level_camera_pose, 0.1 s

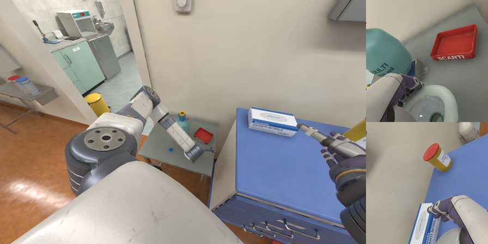R 357 255 196, -5 19 98, 94 33 -1, 96, tips 15 -12 123, 21 106 124, 4 106 125, -13 107 122, -28 104 102. L 60 720 385, 0 100 -2, 8 -2 -100, 93, tips 14 11 123, 22 -100 125, 4 -94 126, -13 -93 122, -28 -93 107. Base. Head 46 48. Camera 1530, 0 74 67, 100 0 0
R589564299495519598594533499096t500500500i500500500m500500500r500500500l500500500 L515680346500600498508498400093t500500500i500500500m500500500r500500500l500500500 B500500500 E500500

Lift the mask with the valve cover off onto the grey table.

L515683346501600498508498400078t501476504i499516503m500505500r500504501 E499499
